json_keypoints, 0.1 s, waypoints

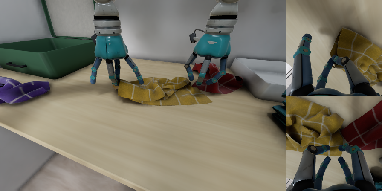R 468 -170 861, 0 0 -100, -49 -87 0, 35, tips 0 -24 123, 23 0 123, 0 24 123, -23 0 123. L 448 95 859, 1 0 -100, 100 1 1, 0, tips 0 1 123, 76 0 122, 0 -7 123, -75 0 122. Base. Head 2 36. Camera 165 3 1012, 81 3 -59, 4 -100 0
{"right": {"points": [467.8, -169.5, 980.6, 481.7, -146.1, 860.6, 455.1, -193.8, 860.6], "thumb": [0.0, -24.3, 122.7], "index": [23.2, 0.0, 123.1], "middle": [0.0, 23.6, 122.9], "ring": [-22.9, 0.0, 122.7]}, "left": {"points": [447.5, 94.9, 979.3, 458.1, 95.4, 859.3, 438.1, 95.3, 859.2], "thumb": [0.0, 1.3, 122.8], "index": [75.5, 0.0, 122.2], "middle": [0.0, -6.7, 122.7], "ring": [-75.2, 0.0, 122.1]}, "base": [0.0, 0.0, 0.000], "head": [0.036, 0.628]}

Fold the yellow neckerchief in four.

{"right": {"points": [459.6, -171.8, 977.6, 477.1, -145.1, 857.6, 442.6, -199.4, 857.7], "thumb": [0.0, -29.7, 123.3], "index": [29.4, 0.0, 123.0], "middle": [0.0, 28.9, 122.7], "ring": [-29.5, 0.0, 123.2]}, "left": {"points": [447.4, 94.3, 978.4, 457.4, 94.8, 858.4, 437.4, 94.4, 858.4], "thumb": [0.0, -26.1, 99.0], "index": [76.4, 0.0, 121.7], "middle": [0.0, 29.5, 88.4], "ring": [-75.1, 0.0, 122.1]}, "base": [-0.9, 0.0, -0.001], "head": [0.035, 0.622]}
